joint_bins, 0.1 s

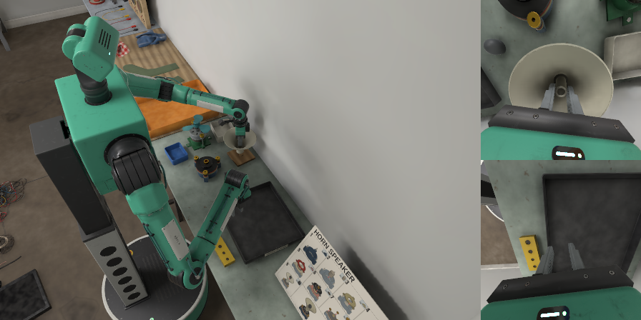R joints 3 26 -27 118 26 -107 119, 409 -214 932, 0 0 -100, 99 11 0, 31. L joints 47 25 -64 77 52 -85 17, 624 159 914, 0 0 -100, 45 89 0, 23. Torso joints 852. Base. Camera 32 -954 2183, 31 59 -75, 88 -47 0

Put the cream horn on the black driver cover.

128 128 128 128 128 128 128 71 123 132 134 139 125 123 155 1 128 128 128 128
